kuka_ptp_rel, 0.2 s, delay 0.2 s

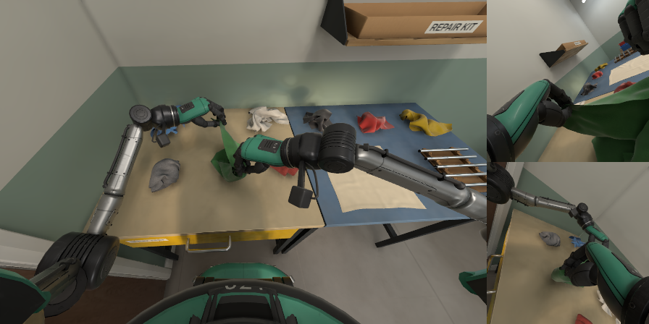R joints 47 55 -55 138 57 -49 13, 364 -3 952, 13 27 -95, 45 84 30, 0, tips 13 53 119, 22 54 125, 3 56 126, -13 49 122, -28 51 110. L joints 28 20 -9 96 84 -62 -54, 559 76 948, 29 -58 -76, -36 67 -64, 0, tips 13 -47 121, 21 -56 126, 4 -56 125, -12 -50 122, -28 -52 109. Torso joints 254. Base. Head 0 46. Camera 128 0 1299, 61 0 -79, 0 -100 0

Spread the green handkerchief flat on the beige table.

R: PTP_REL {A1 1.98, A2 -0.37, A3 2.29, A4 -5.03, A5 12.49, A6 -0.47, A7 -12.32}
L: PTP_REL {A1 -0.74, A2 1.50, A3 1.48, A4 3.85, A5 -4.18, A6 1.62, A7 6.60}
L: GRIP(0.1)
